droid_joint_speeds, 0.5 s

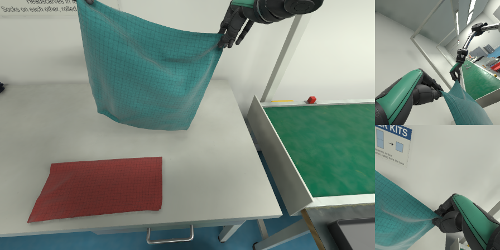R joints 156 44 -145 112 73 -30 87, 580 -145 1143, 30 31 -90, 95 -7 29, 0, tips 16 44 124, 23 51 126, 3 46 125, -12 47 122, -28 49 109. L joints 85 45 -50 66 144 -75 -63, 572 160 1237, 11 -73 -68, -6 68 -74, 0, tips 14 -49 124, 22 -54 127, 2 -47 126, -12 -47 121, -27 -49 110. Torso joints 265. Base. Head -6 41. Camera 128 -8 1319, 68 -7 -73, -10 -100 1

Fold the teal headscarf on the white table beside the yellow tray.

[-0.04, -0.01, 0.31, -0.05, 0.04, -0.53, -0.38, 1.00, 0.000, 0.000, 0.000, 0.000, 0.000, 0.000, 0.000, 0.000, 0.000, 0.000, 0.000, 0.000, 0.000, 0.000, 0.000, -0.28, 0.02, 0.20, 0.10, -0.01, 0.04, -0.09, 1.00, 0.000, 0.000, 0.000, 0.000, 0.000, 0.000, 0.000, 0.000, 0.000, 0.000, 0.000, 0.000, 0.000, 0.000, 0.000, 0.003, 0.000, 0.000, 0.000, 0.00, 0.00]
